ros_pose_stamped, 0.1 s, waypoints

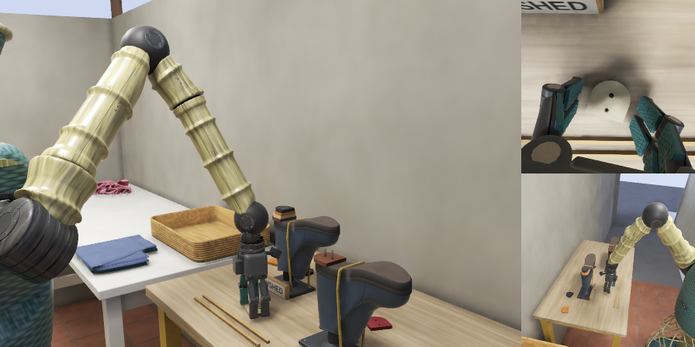R 561 -351 19, 0 0 -100, -59 -81 0, 75. Base. Camera -378 -1079 566, 79 59 -17, 59 -81 -3
pose: {position: {x: 0.5611, y: -0.3513, z: 0.0193}, orientation: {x: -0.950, y: 0.311, z: -0.001, w: 0.001}}
gripper: {position: 0.0752}
base: {forward: 0.0000, left: 0.0000, turn_left: 0.000}

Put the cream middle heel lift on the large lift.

pose: {position: {x: 0.5611, y: -0.3513, z: 0.0192}, orientation: {x: -0.952, y: 0.306, z: -0.001, w: 0.002}}
gripper: {position: 0.0432}
base: {forward: 0.0000, left: 0.0000, turn_left: 0.001}
